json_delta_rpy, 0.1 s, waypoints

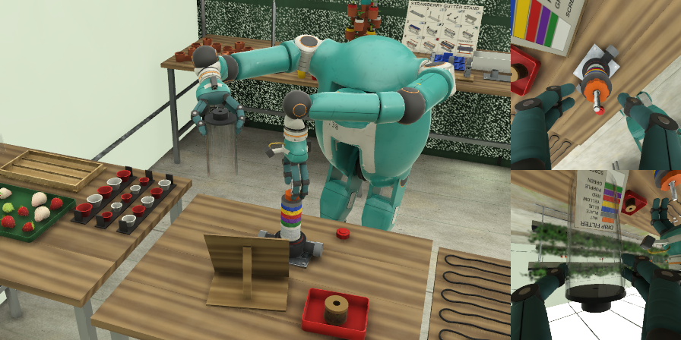R 699 -64 384, 53 68 -50, -79 61 -1, 72, tips 0 -46 146, 12 43 147, -12 43 147. L 589 88 216, 0 0 -100, -59 -81 0, 62, tips 0 41 146, 12 -38 147, -12 -39 147. Base. Camera 1661 782 975, -69 -53 -49, -61 79 1

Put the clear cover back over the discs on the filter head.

{"right": {"position": {"x": -0.6, "y": -0.6, "z": -0.2}, "rotation": {"roll": -0.2, "pitch": 0.2, "yaw": 0.2}, "grip": 0.46, "thumb": {"thumb_x": 0.0, "thumb_y": 26.6, "thumb_z": -4.0}, "index": {"index_x": 0.0, "index_y": -20.5, "index_z": -2.0}, "middle": {"middle_x": 0.0, "middle_y": -20.4, "middle_z": -2.8}}, "left": {"position": {"x": -16.6, "y": 8.7, "z": 47.7}, "rotation": {"roll": 0.0, "pitch": 0.0, "yaw": 9.5}, "grip": 0.56, "thumb": {"thumb_x": 0.0, "thumb_y": 3.9, "thumb_z": -0.2}, "index": {"index_x": 0.0, "index_y": -4.5, "index_z": -0.1}, "middle": {"middle_x": 0.0, "middle_y": -4.4, "middle_z": -0.1}}, "base": {"forward": 0.2, "left": 0.1, "turn_left": 0.0}}
